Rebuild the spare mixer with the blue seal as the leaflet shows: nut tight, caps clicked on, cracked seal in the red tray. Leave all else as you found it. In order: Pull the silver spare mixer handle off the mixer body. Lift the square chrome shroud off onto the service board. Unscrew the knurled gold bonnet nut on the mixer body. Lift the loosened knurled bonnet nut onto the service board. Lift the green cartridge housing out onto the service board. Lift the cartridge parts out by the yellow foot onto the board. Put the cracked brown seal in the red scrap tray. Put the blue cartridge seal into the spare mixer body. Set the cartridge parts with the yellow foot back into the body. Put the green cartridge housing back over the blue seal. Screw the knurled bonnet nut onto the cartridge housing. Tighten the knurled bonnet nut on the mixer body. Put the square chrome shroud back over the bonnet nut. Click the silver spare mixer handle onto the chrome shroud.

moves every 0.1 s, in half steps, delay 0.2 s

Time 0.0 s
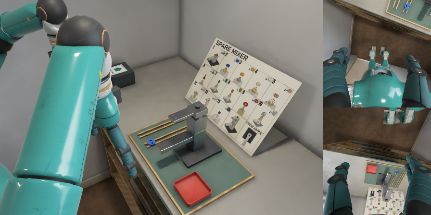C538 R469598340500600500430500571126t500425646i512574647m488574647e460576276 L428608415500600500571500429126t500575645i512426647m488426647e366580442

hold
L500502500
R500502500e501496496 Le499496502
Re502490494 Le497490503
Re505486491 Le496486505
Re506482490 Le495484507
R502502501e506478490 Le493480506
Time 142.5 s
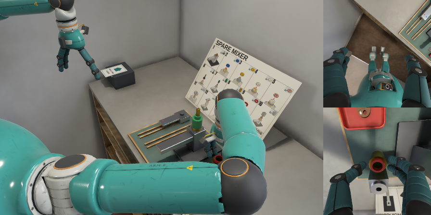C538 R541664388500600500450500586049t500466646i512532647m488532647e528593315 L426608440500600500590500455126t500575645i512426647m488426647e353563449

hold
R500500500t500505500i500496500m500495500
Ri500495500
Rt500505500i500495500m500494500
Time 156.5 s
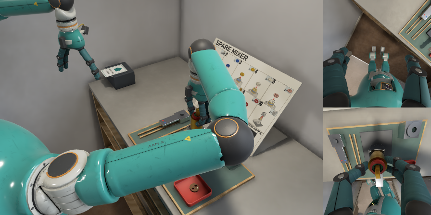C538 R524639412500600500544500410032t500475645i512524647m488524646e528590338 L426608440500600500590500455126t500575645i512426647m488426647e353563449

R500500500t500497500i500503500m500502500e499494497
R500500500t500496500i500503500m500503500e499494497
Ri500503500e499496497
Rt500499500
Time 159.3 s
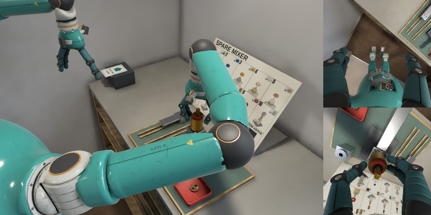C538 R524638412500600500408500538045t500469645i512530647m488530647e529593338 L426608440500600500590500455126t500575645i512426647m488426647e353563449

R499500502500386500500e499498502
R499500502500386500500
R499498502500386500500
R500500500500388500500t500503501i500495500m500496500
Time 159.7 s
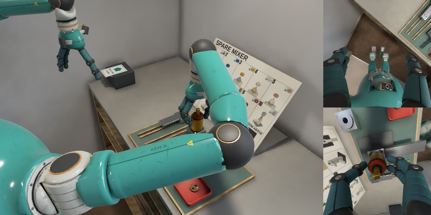C538 R524638412500600500411500455045t500469645i512530647m488530647e529593338 L426608440500600500590500455126t500575645i512426647m488426647e353563449

R500500500500400500500t500504501i500494500m500495500
R500500500500416500500t500505500m500495500
R500500500500440500500t500506500i500494500m500495500
R500500500500462500500t500501500i500499500m500495500
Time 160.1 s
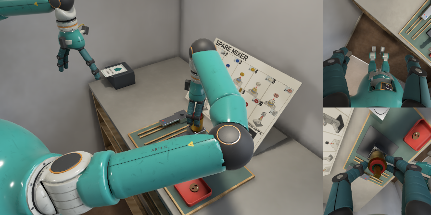C538 R524638412500600500468500405038t500471646i512526647m488527647e529595339 L426608440500600500590500455126t500575645i512426647m488426647e353563449

R499500502500482500500t500507498i500494498m500495499
Rt500521492i500483494m500485495
Rt500533485i500474490m500476491
R500500500t500535483i500471489m500473489
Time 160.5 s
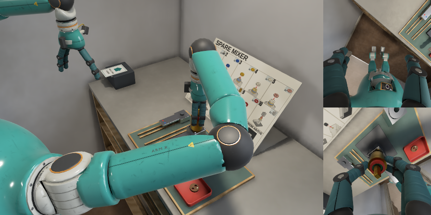C538 R524638412500600500492500400035t500473646i512525647m488525647e530595339 L426608440500600500590500455126t500575645i512426647m488426647e353563449

R500500500500504500500i500471488m500473489
R500500500500528500500t500534483e499494497
R500500500500558500500
R500500500501586498500
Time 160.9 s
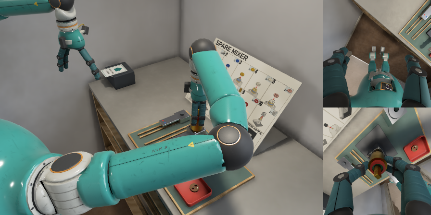C538 R524639412500600499489499401032t500475645i512524646m488524646e530595339 L426608440500600500590500455126t500575645i512426647m488426647e353563449

R500500500501606498500
R501500498502614501500e499492497
R501500498502616501500
R501500498500616500500
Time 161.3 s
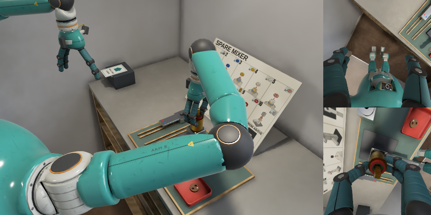C538 R524639412500600500429500430032t500475645i512524646m488524646e529595339 L426608440500600500590500455126t500575645i512426647m488426647e353563449

R500500500500614500500
R498500499500614500500e498492499
R498498499500616500500
R498500499498616499500
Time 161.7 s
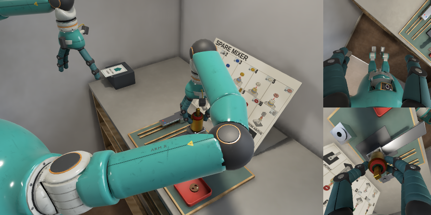C538 R524639412500600500400500509032t500475645i512524646m488524646e529594338 L426608440500600500590500455126t500575645i512426647m488426647e353563449

R498500499498616499500
R498500499500616500500e499494497
R498500499500616500500
R498500499500616500500
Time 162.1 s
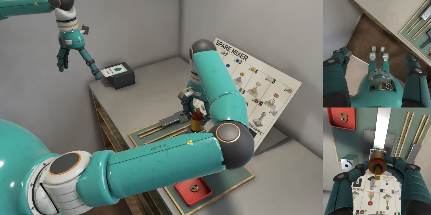C538 R524639412500600500443500582032t500475645i512524646m488524646e529593338 L426608440500600500590500455126t500575645i512426647m488426647e353563449

R498500499498614499500
R498500499498614499500e497490501
R497500501500616500500
R497500501500616500500
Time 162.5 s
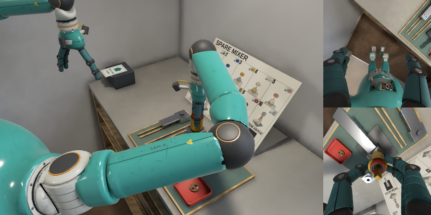C538 R524639412500600500525500597032t500475645i512524646m488524646e529592338 L426608440500600500590500455126t500575645i512426647m488426647e353563449

R497500501500616500500
R499500502500616500500
R499498502500614500500
R499498502499616502500e497492501
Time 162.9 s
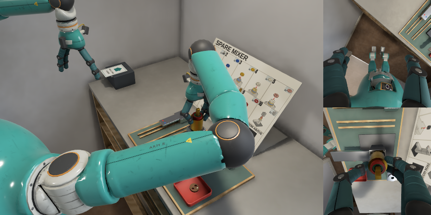C538 R524639412500600500590500543032t500475645i512524646m488524646e529591338 L426608440500600500590500455126t500575645i512426647m488426647e353563449

R499500502499616502500
R499500502500616500500
R499500502500614500500
R500500500500602500500
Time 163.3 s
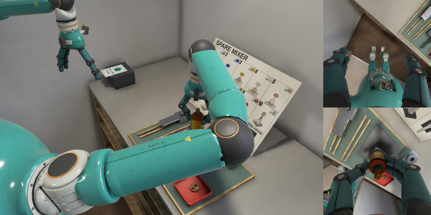C538 R524639412500600500591500459032t500475645i512524646m488524646e528590338 L426608440500600500590500455126t500575645i512426647m488426647e353563449

R500500500500582500500t500526489i500478492m500479492e498492499
R500498500500554500500t500509497i500492498m500492498
R500498500500528500500t500499500i500501500m500501500
Rt500498500i500502500m500502500
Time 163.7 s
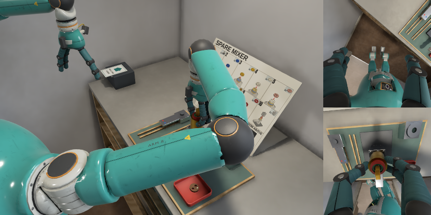C538 R524639412500600500544499410032t500475645i512524646m488524646e528589338 L426608440500600500590500455126t500575645i512426647m488426647e353563449

R499500502502502501500t500498500i500503500m500503500
Rt500497500i500503500m500503500
Ri500503500m500503500
R501500498500496500500t500499500
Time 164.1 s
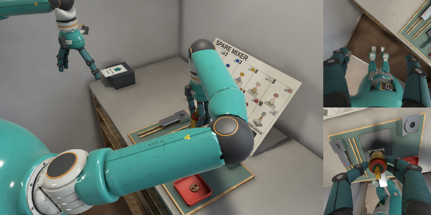C538 R524639412500600500537500407039t500472645i512528647m488527646e528589338 L426608440500600500590500455126t500575645i512426647m488426647e353563449

R501500498500472500500t500499500
R500500500500442500500m500501500
R500500500498414499500t500499500
R498500499500396500500
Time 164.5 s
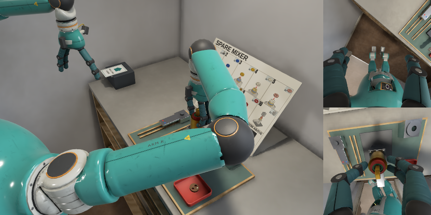C538 R524639412500600500550500414043t500470645i512530647m488530647e528589338 L426608440500600500590500455126t500575645i512426647m488426647e353563449

R498500499500388500500
R501500498500386500500e500500500
R501500498500386500500
R501500498500386500500
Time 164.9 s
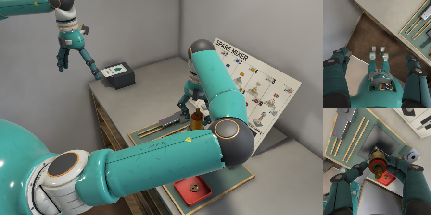C538 R523639412500600500597500474044t500469645i512530647m488530647e529591338 L426608440500600500590500455126t500575645i512426647m488426647e353563449

R501500498500386500500
R500500500500386500500e500500500
R500500500500386500500
R500500500500386500500
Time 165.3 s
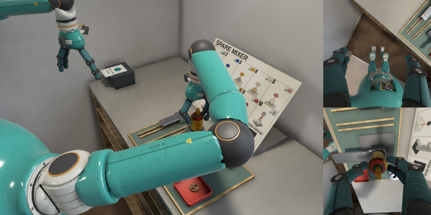C538 R524639412500600500583500556044t500469645i512530647m488530647e529591338 L426608440500600500590500455126t500575645i512426647m488426647e353563449

R502500501500386500500
R502500501500386500500e500500500
R500500500500386500500
R500500500500386500500
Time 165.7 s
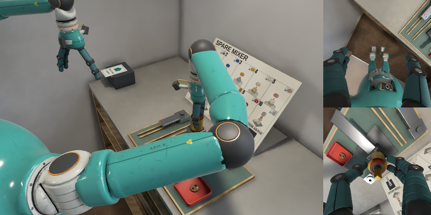C538 R524639412500600500511500599044t500469645i512530647m488530647e529592338 L426608440500600500590500455126t500575645i512426647m488426647e353563449

R502500501500386500500
R502500501500386500500e499498502
R500500500500386500500
R500500500500386500500
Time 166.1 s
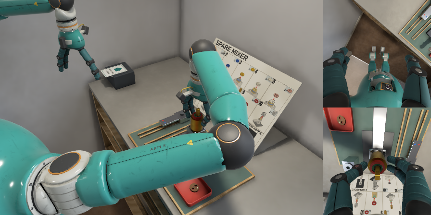C538 R524639412500600500432500574044t500469645i512530647m488530647e529593338 L426608440500600500590500455126t500575645i512426647m488426647e353563449

R500502500498384499500
R502500501500386500500
R501500503500386500500e500500500
R499500502500386500500
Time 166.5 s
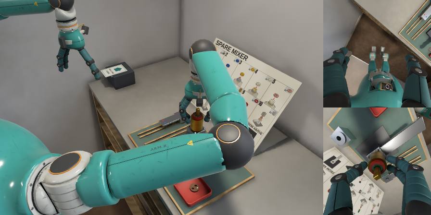C538 R524639412500600500400500496044t500469645i512530647m488530647e529593338 L426608440500600500590500455126t500575645i512426647m488426647e353563449

R497498501500386500500
R500500500500388500500t500503500i500496500m500496500
R500500500500400500500t500504500i500495500m500495500
R500500500500418500500i500495500e499498502
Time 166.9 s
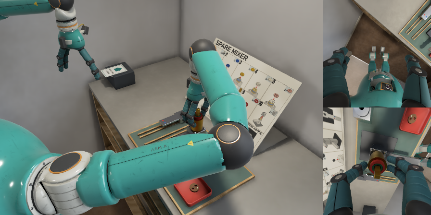C538 R524639412500600500438500422044t500469645i512530647m488530647e529594339 L426608440500600500590500455126t500575645i512426647m488426647e353563449

R498500499500442500500t500504500i500495500m500495500
R500500500500462500500t500505499i500495499m500496499
R500500500500482500500t500519494i500485496m500486496
Rt500531487i500476491m500477492
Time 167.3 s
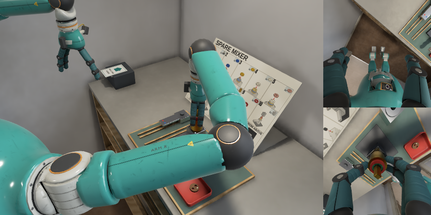C538 R524639412500600500487500401036t500472645i512526647m488525647e529594339 L426608440500600500590500455126t500575645i512426647m488426647e353563449

R500500500t500534484i500473489m500474490
Rt500534483i500472488m500472489
R500500500500504500500i500472489
R500500500500528500500
R500500500500558500500
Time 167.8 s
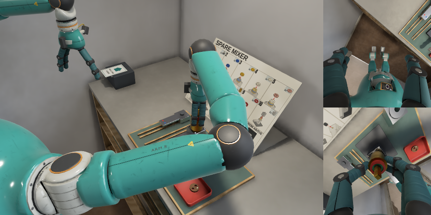C538 R524639412500600500492500400032t500475645i512524646m488524646e529595339 L426608440500600500590500455126t500575645i512426647m488426647e353563449

R501500498500586500500
R501500498500604500500
R501500498500614500500e498488495
R501500498501616498500
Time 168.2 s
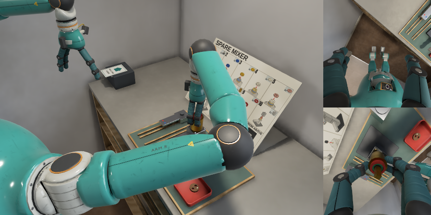C538 R524639412500600500454500411032t500475645i512524646m488524646e529595339 L426608440500600500590500455126t500575645i512426647m488426647e353563449

R501500498501616498500
R501500498500616500500
R499500497500616500500
R499500497500616500500
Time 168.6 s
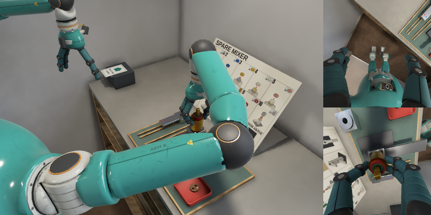C538 R524639412500600500403500477032t500475645i512524646m488524646e529593338 L426608440500600500590500455126t500575645i512426647m488426647e353563449

R498500499500616500500e499494497
R498500499500614500500
R498500499500614500500
R498500499500616500500
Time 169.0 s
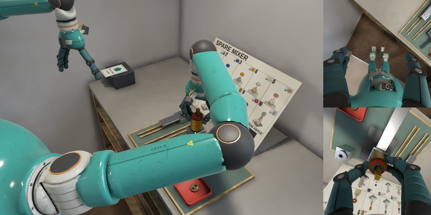C538 R524639412500600500420500560032t500475645i512524646m488524646e529593338 L426608440500600500590500455126t500575645i512426647m488426647e353563449

R498500499498616499500e498492499
R498500499498616499500
R497500501500616500500
R497500501500614500500
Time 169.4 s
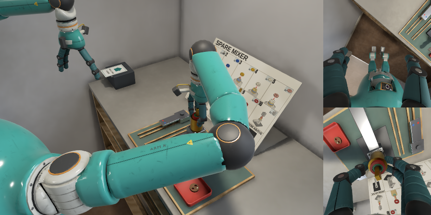C538 R524639412500600500493500600032t500475644i512524646m488524646e529592338 L426608440500600500590500455126t500575645i512426647m488426647e353563449

R497500501500616500500
R497500501500616500500e498494499
R499500502500616500500
R499500502500616500500
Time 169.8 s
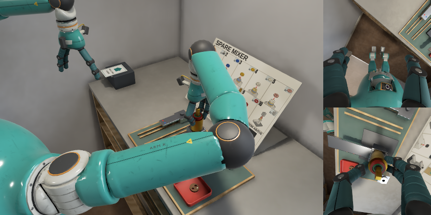C538 R524639412500600500572500570032t500475644i512524646m488524646e529592338 L426608440500600500590500455126t500575645i512426647m488426647e353563449

R499500502500616500500
R499500502500616500500e498492499
R499500502499614502500
R501500503500612500500
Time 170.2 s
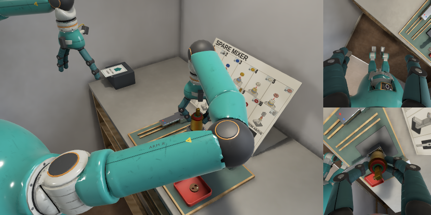C538 R524639412501600500599499490032t500475644i512524646m488524646e529591338 L426608440500600500590500455126t500575645i512426647m488426647e353563449

R502500501500600500500
R500500500502584501500t500526489i500478492m500478492
R500500500502556501500t500509497i500492498m500492498
R500500500500528500500t500499500i500501500m500501500
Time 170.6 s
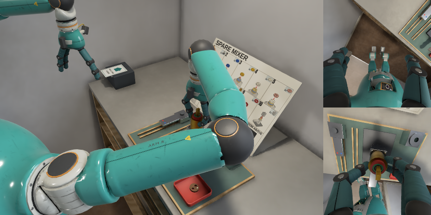C538 R524639412500600499561499421032t500475644i512524646m488524646e528590338 L426608440500600500590500455126t500575645i512426647m488426647e353563449

R500500500500510500500t500498500i500502500m500502500
Rt500498500i500503500m500503500
R500500500t500497500i500503500m500503500
R500500500500500500500
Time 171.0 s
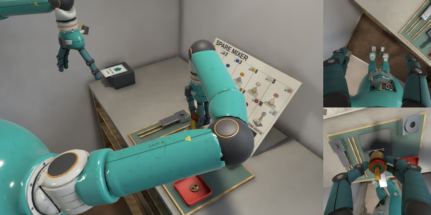C538 R524639412500600500537500407036t500473645i512526647m488526646e528590338 L426608440500600500590500455126t500575645i512426647m488426647e353563449

R500500500500496500500t500499500i500502500m500502500
R500500500500472500500t500499500i500502500m500502500e498494499
R500500500500442500500t500499501
R500498500500414500500t500498501
R500500500500396500500
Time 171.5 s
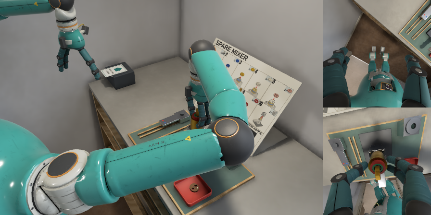C538 R524639412500600500545500411042t500470645i512530647m488529646e528590338 L426608440500600500590500455126t500575645i512426647m488426647e353563449

R498500499500388500500
R499500497500386500500e501502498
R501500498500386500500
R501500498500386500500
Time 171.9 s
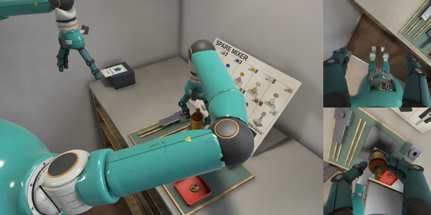C538 R524639412500600500593500464045t500469646i512530647m488530646e529591338 L426608440500600500590500455126t500575645i512426647m488426647e353563449

R501502498500386500500e500500500
R500500500500386500500
R500498500500386500500
R503500499500386500500
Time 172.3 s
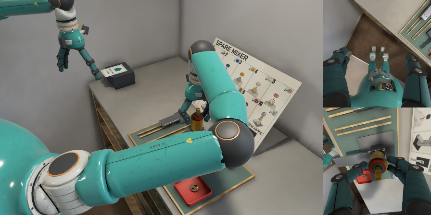C538 R524639412500600500588500547045t500469646i512530647m488530646e529591338 L426608440500600500590500455126t500575645i512426647m488426647e353563449

R502500501500386500500
R500502500500386500500e500500500
R500500500500386500500
R502498501500386500500
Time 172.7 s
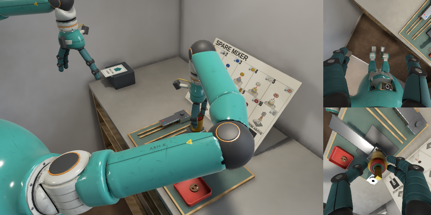C538 R524639412500600500521500598045t500469646i512530647m488530646e529592338 L426608440500600500590500455126t500575645i512426647m488426647e353563449

R502500501500386500500
R500502500500386500500e500500500
R500500500500386500500
R500498500500386500500
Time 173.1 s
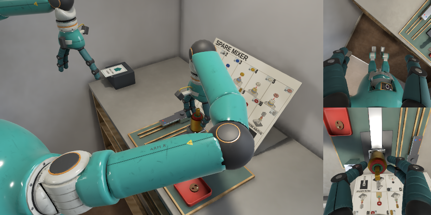C538 R524639412500600500440500580045t500469646i512530647m488530646e529593338 L426608440500600500590500455126t500575645i512426647m488426647e353563449

R500500500500386500500
R501502503500386500500e499498502
R501502503500386500500
R499498502500386500500
